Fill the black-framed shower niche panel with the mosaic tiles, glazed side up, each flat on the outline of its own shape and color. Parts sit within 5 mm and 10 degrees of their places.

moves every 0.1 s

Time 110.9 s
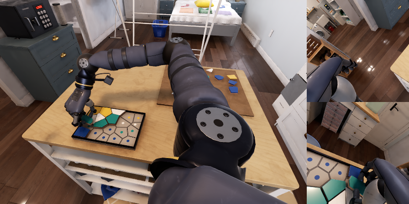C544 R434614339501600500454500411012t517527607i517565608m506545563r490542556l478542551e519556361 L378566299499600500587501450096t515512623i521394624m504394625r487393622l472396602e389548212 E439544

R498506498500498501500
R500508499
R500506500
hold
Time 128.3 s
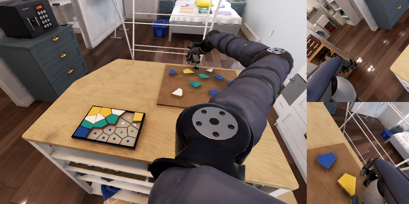C544 R558611436499600499471501596030t516515607i516579608m506544574r490540566l479539559e581554336 L377567299499600500587501450096t515512623i521394624m504394625r487393622l472396602e389549212 E439544

R504504505501502499500
R501503502
hold
hold
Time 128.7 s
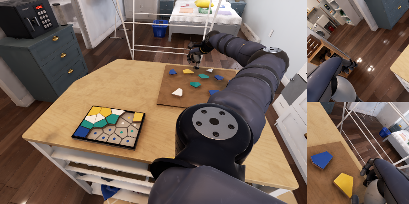C544 R559612438500600500473500596030t516515607i516579608m506544574r490540566l479539559e580554337 L377567299499600500587501450096t515512623i521394624m504394625r487393622l472396602e389549212 E439544

hold
R489511500
R480520501500501500500
R483524501
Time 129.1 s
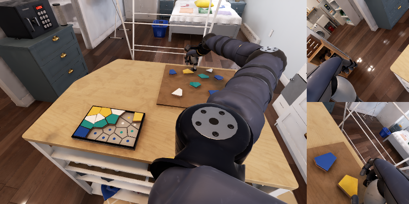C544 R555616438500600500473500596030t516515607i516579608m506544574r490540566l479539559e578554339 L377566299499600500587501450096t515512623i521394624m504394625r487393622l472396602e389549212 E439544

R494522500
R500517499
R501511500
R500506500
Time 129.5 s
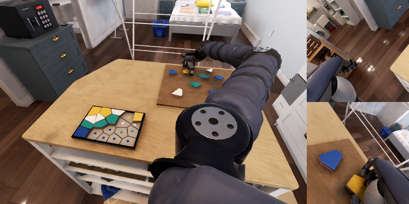C544 R554623438500600500474500596030t516515607i516579608m506544574r490540566l479539559e577555340 L377567299499600500587501450096t515512623i521394624m504394625r487393622l472396602e389549212 E439544

hold
hold
Rt501503499i501496500
Rt501505499i501495500
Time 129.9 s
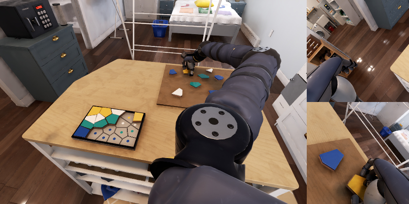C544 R554623438500600500474500596029t516516607i516578608m506544574r490540566l479539559e577555340 L377567299499600500587501450096t515512623i521394624m504394625r487393622l472396602e389549212 E439544

Ri501495500
Rt500504500i500495500
Rt500501500i500498499
Rt500504499i500496498m500500498r500501498l500500499
Rt500507498i501493497m500500497r500500497l501500497
Rm500500497r500500497
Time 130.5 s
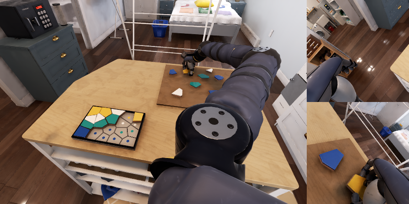C544 R554623438500600500474500596024t516519606i516574607m506544572r490540564l479539558e577555340 L377567299499600500587501450096t515512623i521394624m504394625r487393622l472396602e389549212 E439544

Rt500508499i501492498m500500497r500500497l501501497
Rm500500497r500500497
Rm500500497r500500497l500500498
Rm500500497r500500497l500500498
